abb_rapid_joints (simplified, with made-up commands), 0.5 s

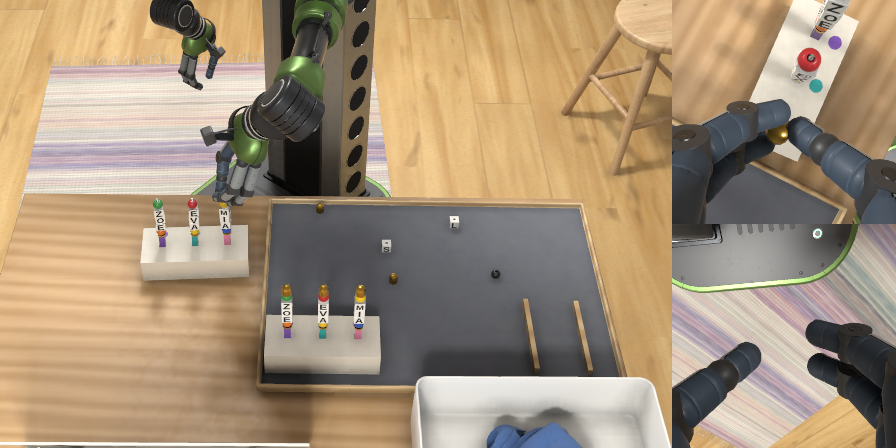R joints -20 -12 37 14 -63 10, 73 -199 641, 0 -1 -100, 100 0 0, 27, tips 0 -23 145, 12 22 147, -12 22 147. L joints 30 18 73 42 -113 32, 560 360 985, 37 -20 -91, -48 -88 0, 2, tips 0 10 145, 12 -5 145, -12 -12 147. Torso joints 819. Base. Camera 1330 1181 2102, -54 -42 -73, -63 78 2
T_ROB_R: MoveAbsJ [-20.5,-12.0,36.6,14.1,-63.4,9.6], v10, fine, tool0;
T_ROB_R: g_MoveTo 27.4;
T_ROB_R: Set_thumb [0.0,-22.9,145.5];
T_ROB_R: Set_index [11.5,21.6,146.7];
T_ROB_R: Set_middle [-11.5,21.6,146.7];
T_ROB_L: MoveAbsJ [29.7,18.0,72.9,41.5,-112.6,31.6], v10, fine, tool0;
T_ROB_L: g_MoveTo 1.6;
T_ROB_L: Set_thumb [0.0,10.1,145.2];
T_ROB_L: Set_index [11.5,-5.0,145.0];
T_ROB_L: Set_middle [-11.5,-12.3,146.6];
Set_torso [819.4];
Set_base [0.0,0.0,0.0];

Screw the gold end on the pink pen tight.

T_ROB_R: g_MoveTo 27.2;
T_ROB_R: Set_thumb [0.0,-23.1,145.6];
T_ROB_R: Set_index [11.5,21.2,147.1];
T_ROB_R: Set_middle [-11.5,21.2,147.1];
T_ROB_L: MoveAbsJ [29.8,18.0,72.8,41.6,-112.7,31.4], v10, fine, tool0;
T_ROB_L: g_MoveTo 17.8;
T_ROB_L: Set_thumb [0.0,19.2,145.3];
T_ROB_L: Set_index [11.5,-17.4,145.9];
T_ROB_L: Set_middle [-11.5,-21.0,146.8];
Set_base [0.0,0.1,0.0];
